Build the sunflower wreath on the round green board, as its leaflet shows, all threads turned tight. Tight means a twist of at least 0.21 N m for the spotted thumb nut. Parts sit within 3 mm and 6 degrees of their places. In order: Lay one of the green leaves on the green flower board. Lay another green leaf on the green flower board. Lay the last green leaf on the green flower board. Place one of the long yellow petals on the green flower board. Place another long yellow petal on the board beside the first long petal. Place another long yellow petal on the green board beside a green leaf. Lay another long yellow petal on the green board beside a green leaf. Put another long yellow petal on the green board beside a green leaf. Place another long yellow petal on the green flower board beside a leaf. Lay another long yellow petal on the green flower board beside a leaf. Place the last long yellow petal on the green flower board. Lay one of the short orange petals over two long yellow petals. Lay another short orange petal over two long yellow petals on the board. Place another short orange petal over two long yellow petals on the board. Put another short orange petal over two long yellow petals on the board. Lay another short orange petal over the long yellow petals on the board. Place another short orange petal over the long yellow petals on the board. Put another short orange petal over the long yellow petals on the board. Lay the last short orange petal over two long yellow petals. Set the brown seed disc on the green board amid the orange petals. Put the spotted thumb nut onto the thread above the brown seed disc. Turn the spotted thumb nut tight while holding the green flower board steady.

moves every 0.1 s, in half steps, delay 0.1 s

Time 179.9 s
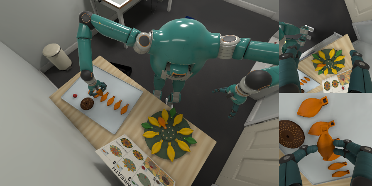C565 R414719347500600500570500572036t500473629i512526630m488527630e419617408 L598665305500600500524500403126t500575645i512426647m488426647e668613329

R607502436500388498500
R607500436500386498500
R606500438500388498500
R606500438500386498500
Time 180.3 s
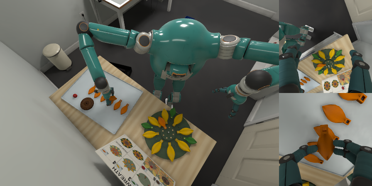C565 R437719334500600500492500600036t500473629i512526630m488527630e416622395 L598665305500600500524500403126t500575645i512426647m488426647e668613329

R609502437500386498500e505534397
R607502436498388500500e515530389
R607500436498386500500e526530387
R608502439500386500500e534532387
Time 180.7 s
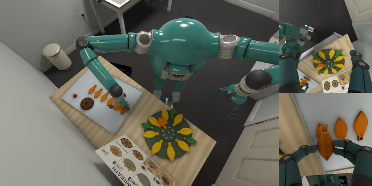C565 R460719320500600500420500561036t500473629i512526630m488527630e416629374 L598665305500600500524500403126t500575645i512426647m488426647e668613329

R606498438500388500500e546528387
R608502439500386500500e556528390
R607502436500386498500e567526396
R606508438500386498500e576524402
